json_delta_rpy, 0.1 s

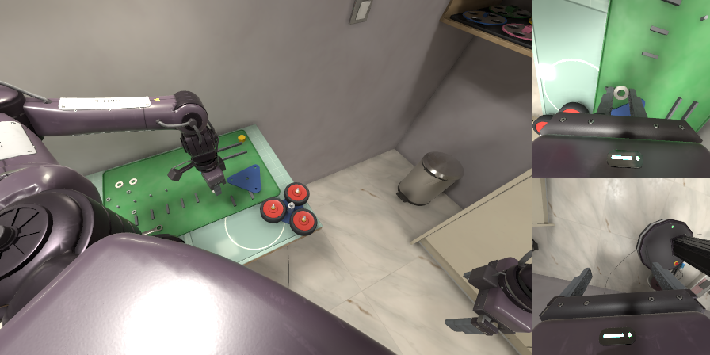R 365 -290 972, 0 0 -100, -97 25 0, 110. L 355 364 905, 0 0 -100, 43 90 0, 27. Base. Head 30 54. Camera 117 37 1472, 51 29 -81, 50 -87 0

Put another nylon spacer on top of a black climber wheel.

{"left": {"position": {"x": 5.5, "y": -23.0, "z": 0.7}, "rotation": {"roll": -0.2, "pitch": 0.0, "yaw": -0.4}, "grip": 0.00}}
